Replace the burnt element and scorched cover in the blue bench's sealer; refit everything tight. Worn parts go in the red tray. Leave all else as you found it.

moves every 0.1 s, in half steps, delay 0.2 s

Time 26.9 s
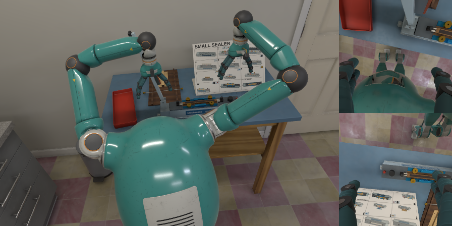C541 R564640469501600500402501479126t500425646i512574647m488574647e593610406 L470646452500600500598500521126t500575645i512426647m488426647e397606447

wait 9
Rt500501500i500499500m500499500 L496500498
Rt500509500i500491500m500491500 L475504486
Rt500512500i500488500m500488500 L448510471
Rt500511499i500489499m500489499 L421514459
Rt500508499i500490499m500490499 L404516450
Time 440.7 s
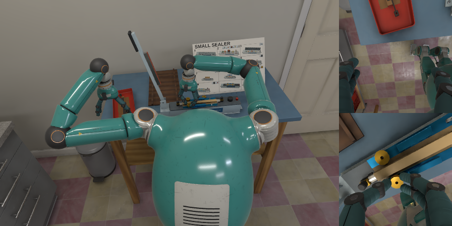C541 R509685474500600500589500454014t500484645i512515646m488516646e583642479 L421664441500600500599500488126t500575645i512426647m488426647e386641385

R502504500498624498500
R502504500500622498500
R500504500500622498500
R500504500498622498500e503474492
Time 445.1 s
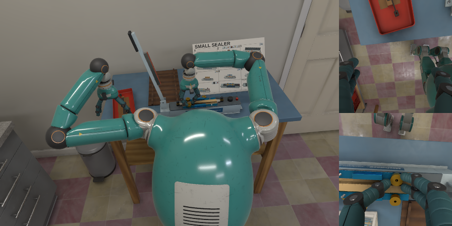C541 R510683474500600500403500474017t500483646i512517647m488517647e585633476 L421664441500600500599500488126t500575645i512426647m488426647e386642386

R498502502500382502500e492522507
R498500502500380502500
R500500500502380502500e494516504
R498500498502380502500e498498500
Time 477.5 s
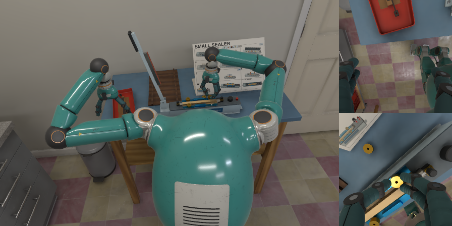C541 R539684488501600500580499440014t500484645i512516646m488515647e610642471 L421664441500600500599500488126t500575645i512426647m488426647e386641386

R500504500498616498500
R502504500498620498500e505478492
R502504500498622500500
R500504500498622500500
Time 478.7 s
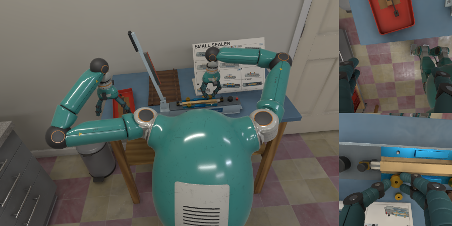C541 R539685488500600499400500496014t500483645i512516646m488515646e611631467 L421664441500600500599500488126t500575645i512426647m488426647e386641386

R498502500498622498500e497478492
R498502500498622500500
R500504500498622500500e497474488
R498502500498622498500
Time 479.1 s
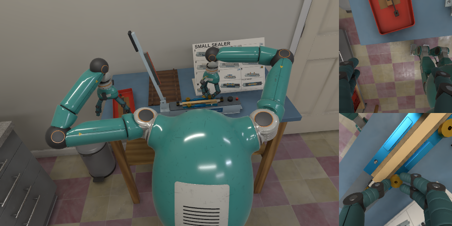C541 R539685488501600499434501575014t500483645i512515646m488515646e611626465 L421664441500600500599500488126t500575645i512426647m488426647e386641386

R498502500498620498500
R498502500498620498500
R500502502500622500500e493472486
R498502502500620500500
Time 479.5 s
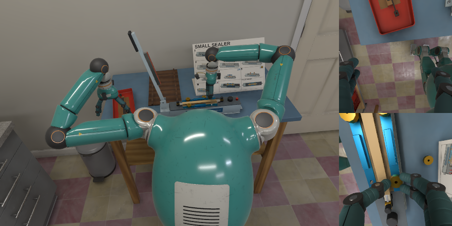C541 R539685488500600499517501599014t500483645i512515646m488515646e610620463 L421664441500600500599500488126t500575645i512426647m488426647e386641386

R498502502498620498500
R500502502498612498500e489474489
R500502502500570500500
R500502500500526500500
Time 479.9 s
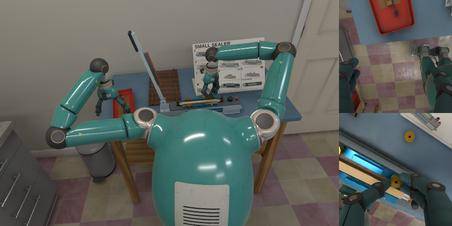C541 R539685488500600499587500549014t500483645i512515646m488515646e608615461 L421664441500600500599500488126t500575645i512426647m488426647e386642386

hold
hold
R500494500t500503499i500498500m500497499
R500488500500490500500t500501500i500499500m500499500
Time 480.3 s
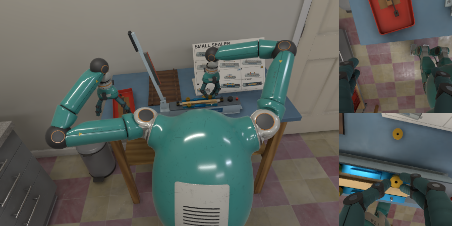C541 R539685488500600499596500529014t500484645i512515646m488515646e607613459 L421664441500600500599500488126t500575645i512426647m488426647e386641386

R500490500500450502500t500499500i500501500m500501500
R500496500502406502500t500495500i500505500m500506500e509518507
R502500500502384500500t500495500
R500500498502380500500t500496501
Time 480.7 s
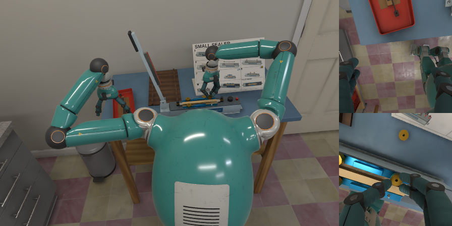C541 R539683488500600499586501552013t500484645i512515646m488514646e608614460 L421664441500600500599500488126t500575645i512426647m488426647e386641386

R500500500502380502500e507524512
R502500500500380502500t500501501i500499501m500499501
R502500500502380502500t500503499i500498500m500498500
R500502500502382502500t500502500m500498500e505522510
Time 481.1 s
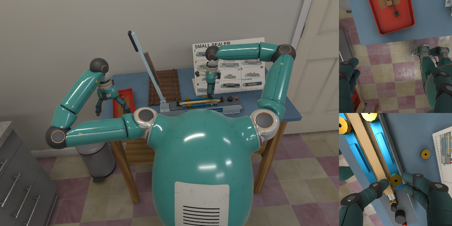C541 R539683488500600500513500599022t500479645i512519646m488519646e610619462 L421664441500600500599500488126t500575645i512426647m488426647e386642386

R500500500502380500500t500504499i500497499m500498499
R500500500502380500500t500499500i500500501m500501500
R502502502500380500500t500499500i500500501m500500501e503524510
R502500502500380502500t500499501m500500501
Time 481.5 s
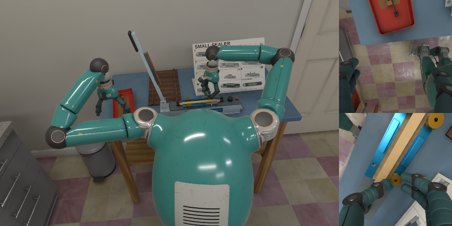C541 R539683488500600500432500573017t500483645i512517646m488517646e611624464 L421664441500600500599500488126t500575645i512426647m488426647e386641386

R500500500502380502500e501520508
R498500502502380502500
R498500502502382500500e499518508
R500502502500380500500
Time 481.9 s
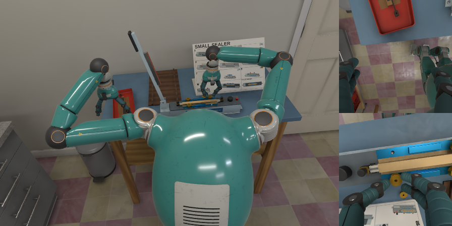C541 R539683488500600500400500492018t500482646i512517647m488517647e612629467 L421664441500600500599500488126t500575645i512426647m488426647e386642386

R500500500500382502500
R498500500502382502500e497520508
R498500500502380502500
R498500500502380502500e496516506
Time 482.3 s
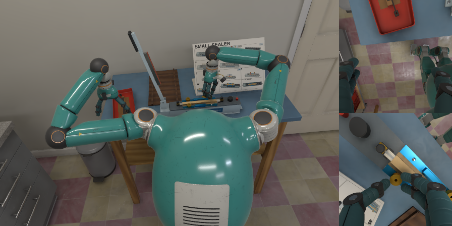C541 R539683488500600499443499418018t500482646i512517647m488517647e611634469 L421664441500600500599500488126t500575645i512426647m488426647e386642386

R498502500502380502500
R500500500502380500500
R498500498500380500500e493518509
R498502500500390502500t500502499i500498499m500498499
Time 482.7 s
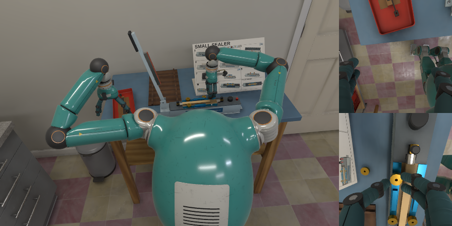C541 R539683488500600500528500404018t500482646i512517647m488517647e611638470 L421664441500600500599500488126t500575645i512426647m488426647e386642386

R500508500500430502500t500501500m500499500
R500514500t500505500i500495500m500495500
R500510500t500503499i500498499m500498499
R500506500t500505498i500496499m500496499
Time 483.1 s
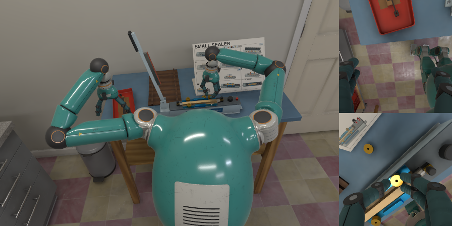C541 R539684488500600499580500440016t500483645i512516646m488516647e610643472 L421664441500600500599500488126t500575645i512426647m488426647e386642386

R500508500500500500500m500497498
R500506500500508500500m500497499
R500506500500550498500i500496499e502486496
R500506500498596498500
R502506500498616498500
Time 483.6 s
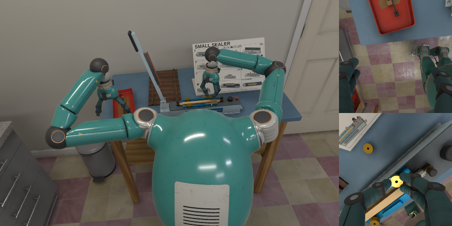C541 R538684488500600500579500439013t500484645i512515646m488515646e610643472 L421664441500600500599500488126t500575645i512426647m488426647e386642386

R502506500498622498500
R502506500498622498500e507480491
R502504500498622498500
R502504498500622498500
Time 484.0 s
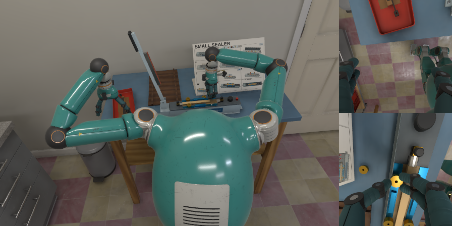C541 R539684488500600500514499401012t500484645i512514646m488515646e610640471 L421664441500600500599500488126t500575645i512426647m488426647e386641386

R500504498500624498500e505480492
R500504498498624500500
R500504498498622500500
R500504498498622498500e499478492
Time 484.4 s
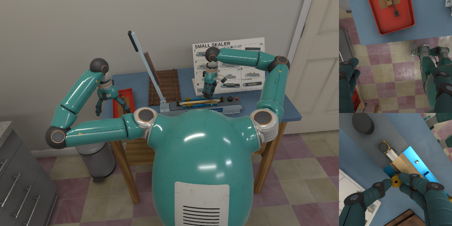C541 R539684488501600500432500427012t500485645i512513646m488514646e611635469 L421664441500600500599500488126t500575645i512426647m488426647e386641386

R500504498498622498500
R500504500498622500500
R500504500498622500500e499476490
R498504500498624498500
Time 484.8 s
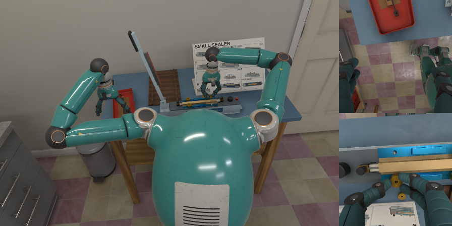C541 R539684488501600500400501507012t500485645i512513646m488514646e611630467 L421664441500600500599500488126t500575645i512426647m488426647e386641386

R498504500498622498500
R498504500498622500500e499474488
R500504500500622500500
R500504500500624498500i500500501
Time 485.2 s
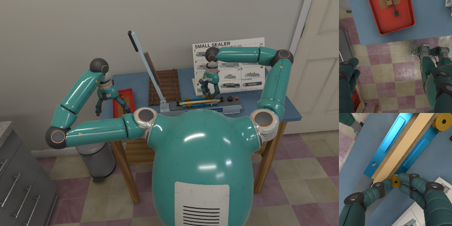C541 R539685488501600499442501582011t500485645i512512646m488514646e611626465 L421664441500600500599500488126t500575645i512426647m488426647e386641386

R498504500498622498500
R498504502498622500500e493474488
R500504502498622500500
R500504500498624498500
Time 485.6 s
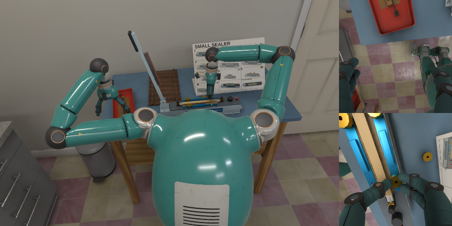C541 R539685488500600500527500596011t500485645i512513646m488514646e610621463 L421664441500600500599500488126t500575645i512426647m488426647e386641386

R500504500498614498500
R500504500498574500500t500502499i500499499m500497499e493482492
hold
R500504500500506500500
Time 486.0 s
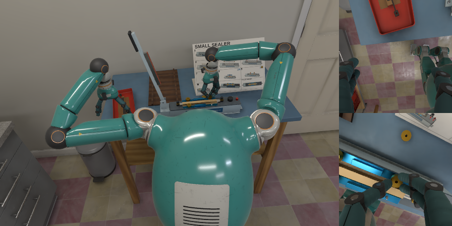C541 R539685488500600500591500541010t500486644i512513646m488514646e608616461 L421664441500600500599500488126t500575645i512426647m488426647e386642386

hold
R500502500m500498500
R500496500t500501500i500499500m500499500
R500490500500494500500t500499500i500501500m500501500
R500492498500452500500t500497500i500502500m500502500
